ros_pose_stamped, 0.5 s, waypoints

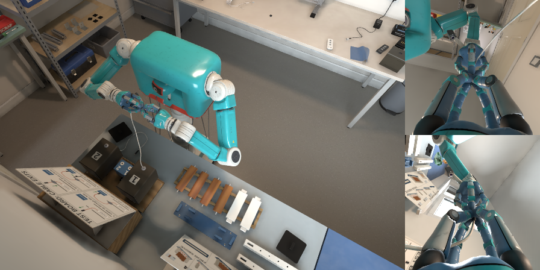R 320 25 462, 4 99 10, 23 -11 97, 2, tips 0 -5 121, 7 0 123, 0 11 123, -8 0 123. L 323 51 464, -1 -100 -1, 51 0 -86, 2, tips 0 5 122, 7 0 123, 0 -11 123, -8 0 123. Base. Camera 773 596 1337, -46 -26 -85, -51 86 2
right_pose: {position: {x: 0.3198, y: 0.0252, z: 0.4625}, orientation: {x: -0.092, y: -0.664, z: -0.739, w: 0.071}}
right_gripper: {position: 0.0021}
right_thumb: {thumb_x: 0.0000, thumb_y: -0.0049, thumb_z: 0.1213}
right_index: {index_x: 0.0068, index_y: 0.0000, index_z: 0.1228}
right_middle: {middle_x: 0.0000, middle_y: 0.0106, middle_z: 0.1232}
right_ring: {ring_x: -0.0077, ring_y: 0.0000, ring_z: 0.1225}
left_pose: {position: {x: 0.3228, y: 0.0513, z: 0.4639}, orientation: {x: 0.193, y: 0.684, z: -0.680, w: 0.181}}
left_gripper: {position: 0.0022}
left_thumb: {thumb_x: 0.0000, thumb_y: 0.0051, thumb_z: 0.1222}
left_index: {index_x: 0.0068, index_y: 0.0000, index_z: 0.1229}
left_middle: {middle_x: 0.0000, middle_y: -0.0105, middle_z: 0.1226}
left_ring: {ring_x: -0.0082, ring_y: 0.0000, ring_z: 0.1232}
base: {forward: 0.0000, left: 0.0000, turn_left: 0.000}

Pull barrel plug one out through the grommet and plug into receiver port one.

right_pose: {position: {x: 0.3197, y: 0.0248, z: 0.4623}, orientation: {x: -0.092, y: -0.664, z: -0.739, w: 0.071}}
right_gripper: {position: 0.0000}
right_thumb: {thumb_x: 0.0000, thumb_y: 0.0161, thumb_z: 0.1053}
right_index: {index_x: -0.0282, index_y: 0.0015, index_z: 0.0908}
right_middle: {middle_x: 0.0000, middle_y: -0.0262, middle_z: 0.0903}
right_ring: {ring_x: 0.0262, ring_y: 0.0015, ring_z: 0.0915}
left_pose: {position: {x: 0.3227, y: 0.0518, z: 0.4641}, orientation: {x: 0.193, y: 0.684, z: -0.680, w: 0.181}}
left_gripper: {position: 0.0084}
left_thumb: {thumb_x: 0.0000, thumb_y: 0.0091, thumb_z: 0.1224}
left_index: {index_x: 0.0105, index_y: 0.0000, index_z: 0.1233}
left_middle: {middle_x: 0.0000, middle_y: -0.0143, middle_z: 0.1229}
left_ring: {ring_x: -0.0119, ring_y: 0.0000, ring_z: 0.1236}
